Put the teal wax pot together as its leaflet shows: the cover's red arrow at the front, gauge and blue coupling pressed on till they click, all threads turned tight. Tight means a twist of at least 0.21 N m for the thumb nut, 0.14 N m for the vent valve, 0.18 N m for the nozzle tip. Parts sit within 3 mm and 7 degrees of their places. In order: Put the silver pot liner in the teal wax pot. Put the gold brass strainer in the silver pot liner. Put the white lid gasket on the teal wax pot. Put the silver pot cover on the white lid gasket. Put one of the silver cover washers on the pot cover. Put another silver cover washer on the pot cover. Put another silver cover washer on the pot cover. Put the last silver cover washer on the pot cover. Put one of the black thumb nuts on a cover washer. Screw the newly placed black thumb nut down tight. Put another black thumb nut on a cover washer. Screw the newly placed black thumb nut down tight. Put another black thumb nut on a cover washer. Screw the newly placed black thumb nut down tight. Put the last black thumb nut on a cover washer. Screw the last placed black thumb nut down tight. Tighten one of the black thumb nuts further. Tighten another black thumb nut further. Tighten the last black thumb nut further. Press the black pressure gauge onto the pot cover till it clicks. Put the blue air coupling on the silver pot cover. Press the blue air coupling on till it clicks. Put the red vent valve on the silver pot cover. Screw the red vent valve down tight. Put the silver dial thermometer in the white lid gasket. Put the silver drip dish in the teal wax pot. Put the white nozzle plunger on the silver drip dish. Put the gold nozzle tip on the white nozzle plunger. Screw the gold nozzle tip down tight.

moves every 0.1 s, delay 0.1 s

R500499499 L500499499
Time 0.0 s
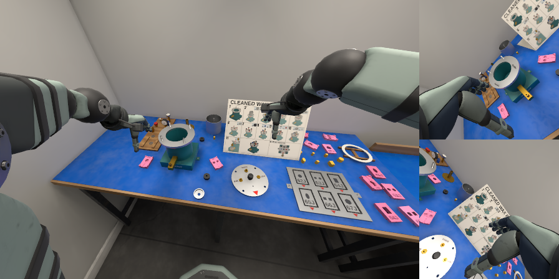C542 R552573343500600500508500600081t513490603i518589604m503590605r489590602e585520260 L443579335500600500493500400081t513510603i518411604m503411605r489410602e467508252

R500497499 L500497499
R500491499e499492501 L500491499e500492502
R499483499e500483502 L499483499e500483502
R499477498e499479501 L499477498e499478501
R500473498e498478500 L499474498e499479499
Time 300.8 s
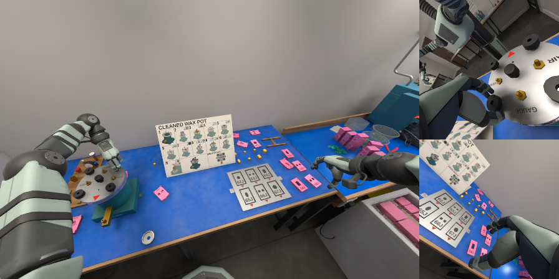C542 R598606316502600500491501600064t513501605i520578606m506578606r492534556e625559230 L396624340499600499427500568039t512487604i520435605m505435605r492466555e403566293

hold
L501495499
L501490499
L502483498500498500500
L501480497500493500500
L499483494500485500500
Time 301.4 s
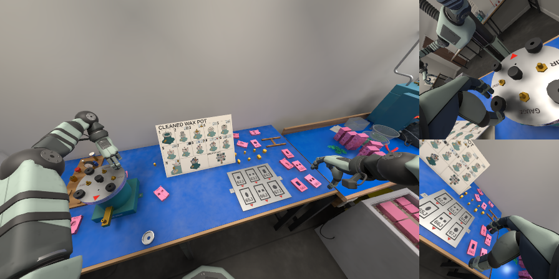C542 R598606316502600500491501600064t513501605i520578606m506578606r492534556e625559230 L397620341499600499426500567039t512487604i520435605m505435605r492466555e403563292

L497488492500478500500
L496493492500473500500
L495497491500470500500
L495498491500469500500
L496497491500469500500
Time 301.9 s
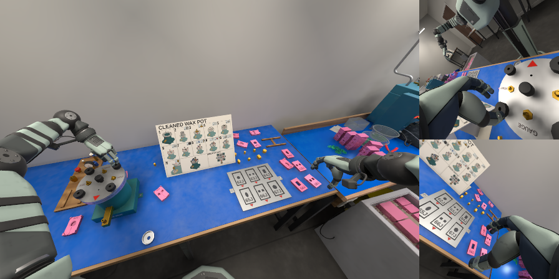C542 R598606316502600500491501600064t513501605i520578606m506578606r492534556e625559230 L395615337499600499404500530039t512487604i520435605m505435605r492466555e396553282

L497497491500469500500
L496497491500470500500
L495498491500470501500
L495498491500469501500
L496498491501469500500e504477476
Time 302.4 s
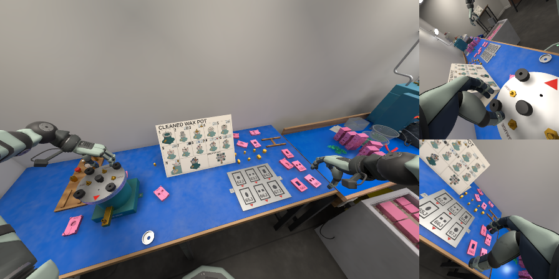C542 R598606316502600500491501600064t513501605i520578606m506578606r492534556e625558230 L393614333500600499405499470039t512487604i520435605m505435605r492466555e395539270

L496498491501469500500e504479476
L495499490500470501500e509479483
L495500491500470501500e517479494
L496501492500469500500e524479502
L496500492500470500500e528481507
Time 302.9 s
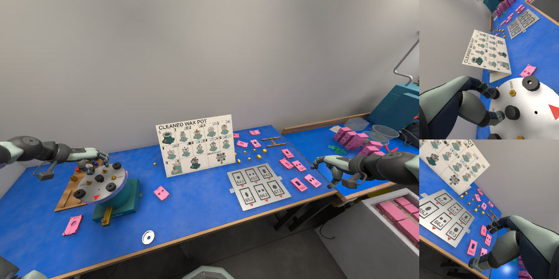C542 R598606316502600500491500600064t513501605i520578606m506578606r492534556e625558230 L390613329500600500439500421039t512487604i520435605m505435605r492466555e400526261

L496500491500470501500e532483512
L495500490500469501500e535485516
L495500490500469500500e534488515
L496501491500469500500e534492515
L495501491500469500500e535494516
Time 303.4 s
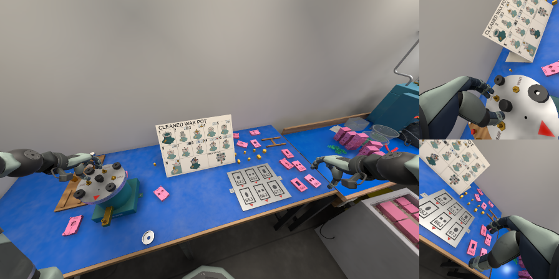C542 R598606316502600500491501600064t513501605i520578606m506578606r492534556e625558230 L387613324500600500494500400039t512487604i520435605m505435605r492466555e417517266

L495500491500469501500
L495500491501469501500
L495501491501469500500
L495501491500469500500
L495501491500469500500
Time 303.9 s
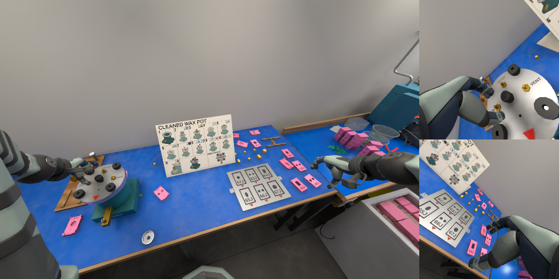C542 R598606316501600500491501600064t513501605i520578606m506578606r492534556e625558230 L385614320500600500552501414039t512487604i520435605m505435605r492466555e434515272

L495501491500469500500
L495501491500468500500
L495501491500468500500
L494501491500469501500
L494502491501469501500
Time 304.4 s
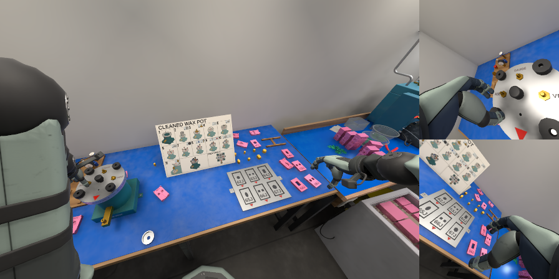C542 R598606316501600500491501600064t513501605i520578606m506578606r492534556e625558230 L382614315500600500591500459039t512487604i520435605m505435605r492466555e449518279

L495502492501468500500
L494501492500468500500
L494502492500469500500
L495504492501472500500
L496506492500477500500
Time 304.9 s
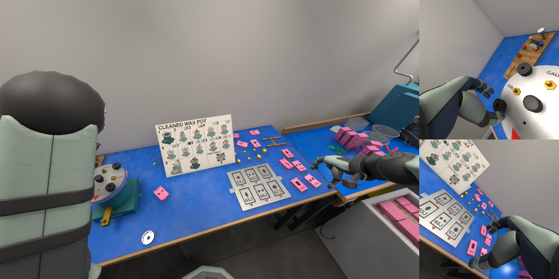C542 R598606316501600500491501600064t513501605i520578606m506578606r492534556e625558230 L379615311499600500598501518039t512487604i520435605m505435605r492466555e453523285

L497507495500485500500
L498507497500492500500
hold
L499501499500499500500
L499500499
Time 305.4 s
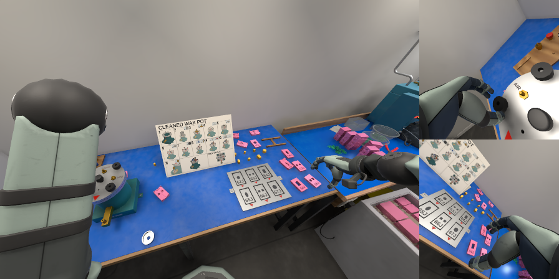C542 R598606316501600500491501600064t513501605i520578606m506578606r492534556e625558230 L378618309499600499591501542039t512487604i520435605m505435605r492466555e450526288

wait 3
L499500499
L498501500
hold
L499500499
hold
hold
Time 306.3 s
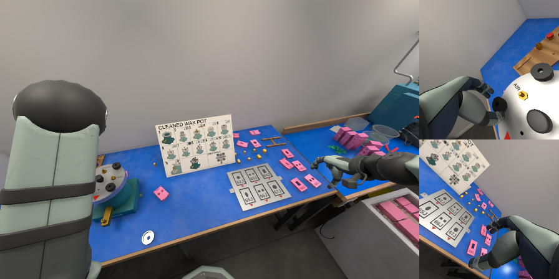C542 R598606316501600500491501600064t513501605i520578606m506578606r492534556e625558230 L378619309499600499590501543039t512487604i520435605m505435605r492466555e450527289

L499502499
L499505499
L500508499
L500509499501500499500
L499508498
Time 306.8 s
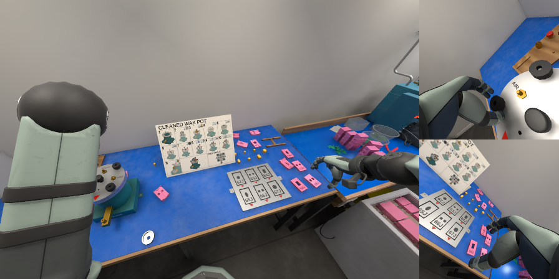C542 R598606316501600500491501600064t513501605i520578606m506578606r492534556e625558230 L378621309499600500590501543039t512487604i520435605m505435605r492466555e449528290

L499506498
hold
L499501499
hold
hold
Lt500499500i500502500m500502500
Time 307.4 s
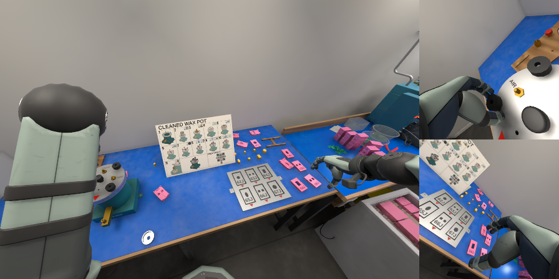C542 R598606316501600500491501600064t513501605i520578606m506578606r492534556e625558230 L378624309500600500590500543039t512487604i520435605m505435605r492466555e448529291

Lt500495500i500505500m500505500
hold
Li500505500m500505500
Lt500496500i500505500m500505500
Lt500496500i500505500m500505500
Lt500496500i500505500m500499500
